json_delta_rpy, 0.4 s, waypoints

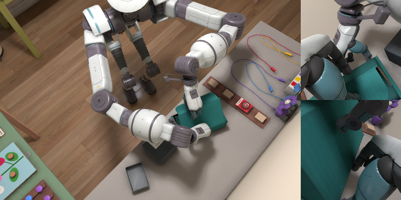R 905 2 962, 0 0 -100, 5 100 0, 45, tips 21 13 153, 21 103 154, 9 54 93. L 794 12 1074, -2 0 -100, -100 7 2, 29, tips 21 -23 153, 22 -92 155, 9 -54 93. Base. Camera 1204 -339 2274, -41 15 -90, 46 89 -6

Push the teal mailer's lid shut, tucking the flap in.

{"right": {"position": {"x": 0.1, "y": 0.1, "z": -0.7}, "thumb": {"thumb_x": 0.2, "thumb_y": -0.1, "thumb_z": 0.0}, "index": {"index_x": 0.3, "index_y": 0.3, "index_z": 0.7}, "middle": {"middle_x": 0.0, "middle_y": 0.0, "middle_z": 0.1}}, "left": {"position": {"x": 7.8, "y": 0.2, "z": -31.5}, "rotation": {"roll": 0.0, "pitch": -1.1, "yaw": 0.1}, "grip": 0.24, "thumb": {"thumb_x": 0.0, "thumb_y": -0.7, "thumb_z": 0.0}, "index": {"index_x": -0.1, "index_y": -0.6, "index_z": -0.2}, "middle": {"middle_x": 0.0, "middle_y": 0.0, "middle_z": 0.1}}}
